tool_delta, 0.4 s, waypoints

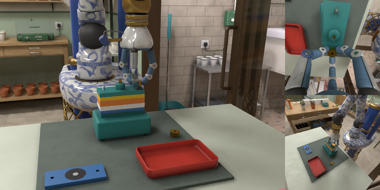R -14 207 781, 0 100 0, 14 0 99, 21, tips 0 -18 146, 16 10 146, -17 9 146. Base. Camera 365, 0 30 95, 100 -1 0

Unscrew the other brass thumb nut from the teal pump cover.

R501500499500500463501t500499500i501501500m499500500 B500500500
